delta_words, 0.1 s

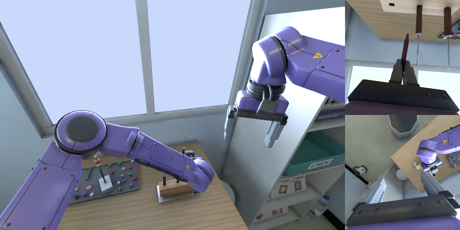R 201 250 301, 0 100 0, -97 0 25, 94. L 49 490 460, -15 52 84, -99 -9 -12, 11. Base. Camera 699, 0 51 86, 100 0 0

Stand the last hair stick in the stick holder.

R right 0 L right 41 down 32 near 25 tipaway 5 ccw 4 tipright 4 close 11 B500500500
